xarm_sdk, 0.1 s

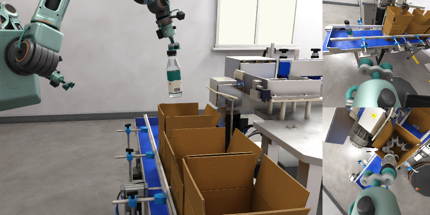R 544 -454 516, 30 -22 -93, -95 -16 -27, 0. L 409 86 323, 36 -75 -55, -92 -38 -7, 40. Camera -417 -1115 578, 77 59 -25, 61 -79 0
right.set_servo_cartesian([544.1, -453.6, 515.5, -163.8, -15.1, -84.7])
right.set_gripper_position(0)
left.set_servo_cartesian([409.4, 85.8, 323.4, -173.0, -56.1, -73.1])
left.set_gripper_position(850)

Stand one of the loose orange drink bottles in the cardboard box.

right.set_servo_cartesian([519.9, -471.2, 515.5, -162.4, -14.5, -94.5])
left.set_servo_cartesian([408.7, 85.6, 323.9, -172.9, -56.1, -73.2])
